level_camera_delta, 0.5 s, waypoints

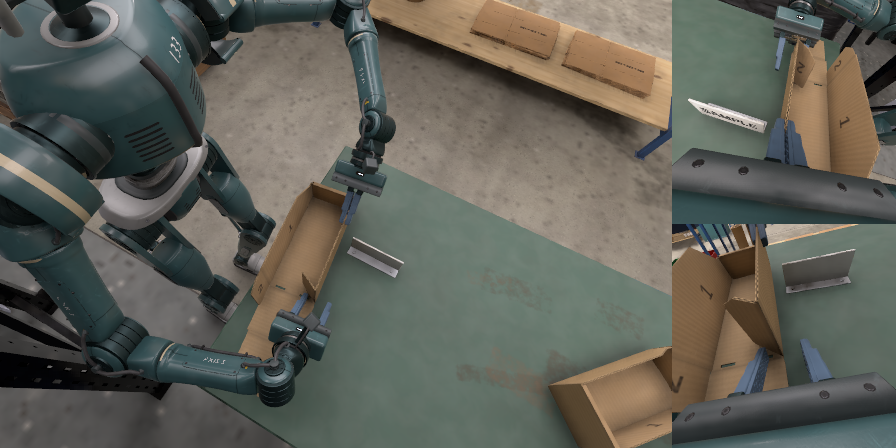R 0 770 185, 30 57 77, 93 -1 -36, 45. L 64 702 364, -27 65 -71, -93 0 36, 2. Base. Camera 795, 5 89 44, 100 -6 0

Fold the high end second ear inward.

R414496446497500502492 L499505500500501500498 B500500500
